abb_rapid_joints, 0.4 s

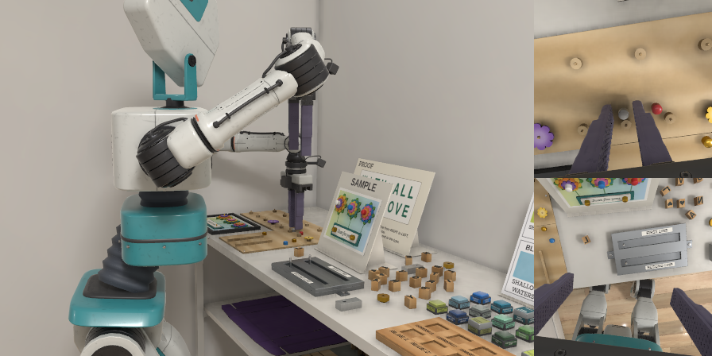R joints 122 6 -83 82 -59 103 -99, 371 31 304, 0 0 -100, 0 -100 0, 128. L joints 70 70 -71 99 83 -91 45, 444 400 23, 0 0 -100, 28 -96 0, 27. Torso joints 298. Base. Camera 60 -1370 448, 16 98 -15, 99 -16 0
T_ROB_R: MoveAbsJ [122.4,5.9,-83.4,81.7,-58.7,103.1,-98.6], vmax, fine, tool0;
T_ROB_R: g_MoveTo 128.0;
T_ROB_L: MoveAbsJ [69.8,69.7,-71.1,99.4,83.0,-90.9,45.1], vmax, fine, tool0;
T_ROB_L: g_MoveTo 26.5;
Set_torso [297.7];
Set_base [0.0,0.0,0.0];

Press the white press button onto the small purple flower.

T_ROB_L: MoveAbsJ [68.9,69.6,-71.4,99.3,82.6,-89.8,45.1], vmax, fine, tool0;
T_ROB_L: g_MoveTo 0.0;
Set_base [-0.1,0.0,0.0];
